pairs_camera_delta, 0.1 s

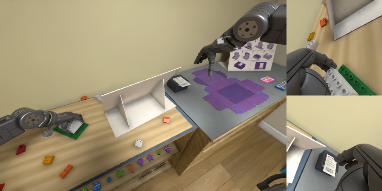R 250 -118 474, 0 73 68, -20 -67 72, 81, tips 13 -10 103, 18 89 104, 3 90 105, -11 90 102, -24 88 86. L -353 159 581, 0 73 68, -54 57 -62, 61, tips 12 -6 104, 20 -81 106, 6 -78 105, -9 -36 47, -19 -35 43. Base. Head -12 43. Camera 569, 0 -73 -68

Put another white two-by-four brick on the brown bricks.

R: position x=+0 y=+0 z=+0 | L: position x=+0 y=+3 z=+1 rotation rx=+0.0 ry=+0.2 rz=+0.1 grip=-14 thumb thumb_x=+1 thumb_y=-5 thumb_z=+0 index index_x=-1 index_y=+0 index_z=+0 middle middle_x=+0 middle_y=+5 middle_z=+0 ring ring_x=+0 ring_y=+0 ring_z=+0 little little_x=+1 little_y=+0 little_z=+1 | base forward=+0 left=+0 turn_left=+0.0
